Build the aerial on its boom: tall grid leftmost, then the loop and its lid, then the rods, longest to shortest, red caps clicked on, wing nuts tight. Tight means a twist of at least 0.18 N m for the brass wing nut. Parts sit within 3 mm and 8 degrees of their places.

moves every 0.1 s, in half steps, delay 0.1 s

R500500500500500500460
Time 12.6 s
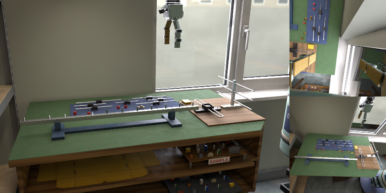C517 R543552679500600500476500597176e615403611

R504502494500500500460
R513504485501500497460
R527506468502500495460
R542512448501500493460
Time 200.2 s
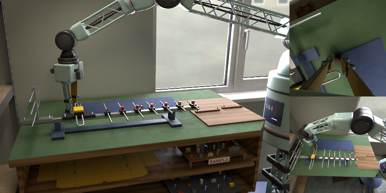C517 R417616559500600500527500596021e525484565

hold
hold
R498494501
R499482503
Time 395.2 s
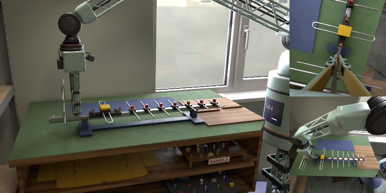C517 R431598526500600500535500406003e536462546

hold
R499500498500498500500
hold
hold
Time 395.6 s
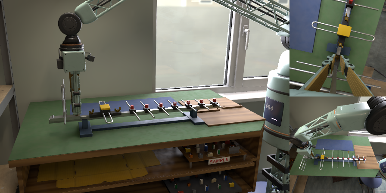C517 R431598526500600500535500406022e536462546

R501492502
R501482502500498500500
R503478501500472500500
R504486500500440500500
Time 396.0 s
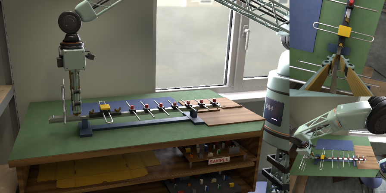C517 R431596526500600500536500407022e536461546

R507494501500422500500
R507498501500418500500
R505500502500418500500
R501500502500416500500
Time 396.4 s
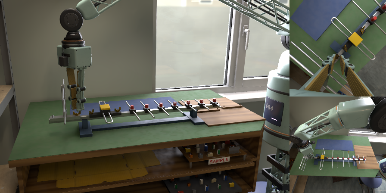C517 R433594526500600500581500442022e537458546

R500500500500416500500
R500500500500418500500
R500502500500418500500
R500502500500418500500
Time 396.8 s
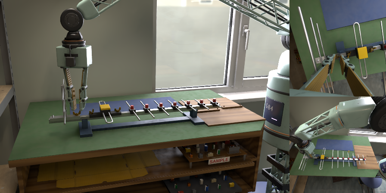C517 R433594526500600500600500499022e537458547

R500500500502418499500
R500500500502418499500
R500500500500418500500
R500500500500418500500
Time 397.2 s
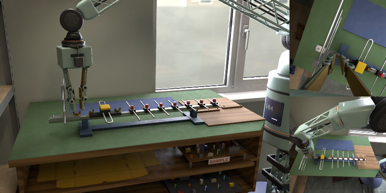C517 R433594526500600500586500550022e537458546

R498500501500418500500
R497500499500416500500
R495502498500418500500
R493500499500418500500
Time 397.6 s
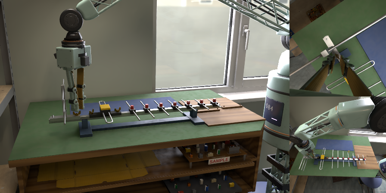C517 R432594526500600500542500591022e537459546

R493502499500422500500
R497506499500448500500
R499512498500480500500
R500516500
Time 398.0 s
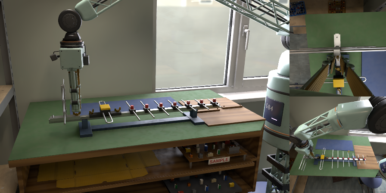C517 R431595526500600500489500599022e536460546

R500514500
R500508500500500500500
hold
hold
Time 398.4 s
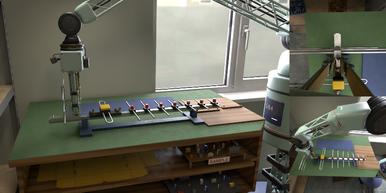C517 R431598526500600500489500599022e536462546

hold
R500500500500500500478
hold
hold
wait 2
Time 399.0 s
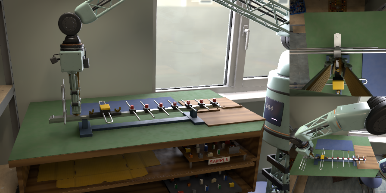C517 R431598526500600500489500599004e536462546

hold
R500500500500512500500
R500500500500538500500
R499500498500560500500
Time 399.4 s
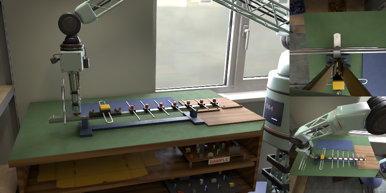C517 R431598526500600500492500600003e536462546

R499500498500568500500
R499500498500570500500
R500500500498570501500
R500500500498570501500
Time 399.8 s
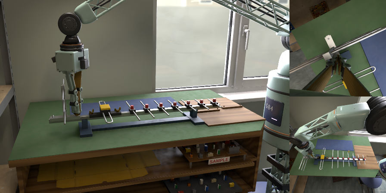C517 R431598526500600501537499593003e535462546

R500500500500570500500
R499500498500560500500
R499500498500534500500
hold
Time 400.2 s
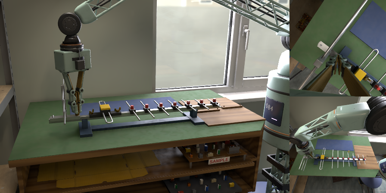C517 R431598526500600500571500570003e535462546

hold
R500500500500504500512
hold
hold
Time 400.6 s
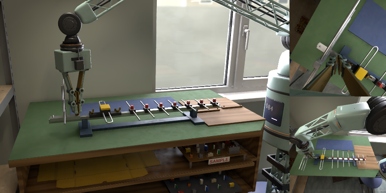C517 R431598526500600500576500565004e535462546

hold
hold
R500488500500502500500
R500474500
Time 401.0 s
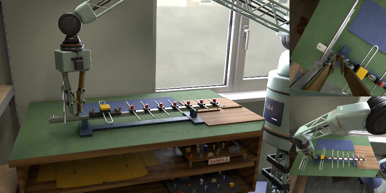C517 R431598526500600500577500563018e536462546

R500444500
R500418500
R503400501
R509400505
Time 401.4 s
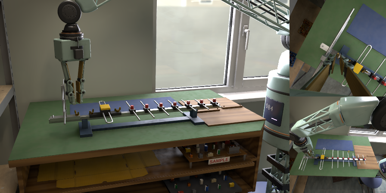C517 R431584526500600500578500563018e538456547

R527426516499506498500
R550456532499512498500
R577492548502518499500
R596516559501522497500
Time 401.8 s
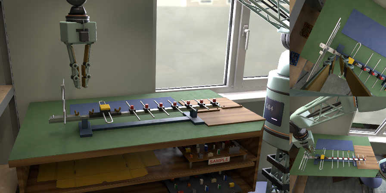C517 R437571530499600500580501559018e545443549

R607526565499524498500
R606530568501526497500
R608530567500526496500
R607530565500524496500
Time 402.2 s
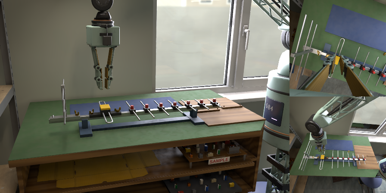C517 R461577544498600500591502542018e557425557

R609530569502524495500
R608528567502524495500
R606532568502524495500
R606532568502524495500
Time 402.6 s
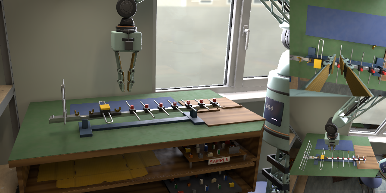C517 R484583558498600499597502526018e566414564

R608530567500526496500
R608530567500526496500
R603530567502524495500
R598530560502524495500
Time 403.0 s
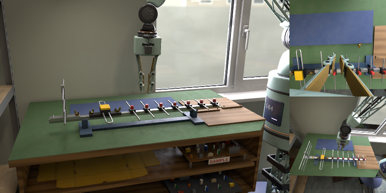C517 R504589571498600499600502509018e573407573

R584526554503520497500
R572522546503516497500
R558526535502512495500
R549530530502508495500
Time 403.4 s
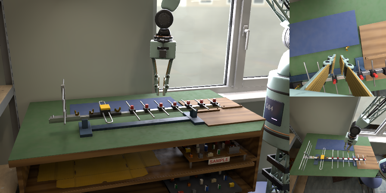C517 R524595583498600499600502493018e576404580

R541534527501508497500
R538538524501510497500
R528530518501508497500
R518518511502504499500
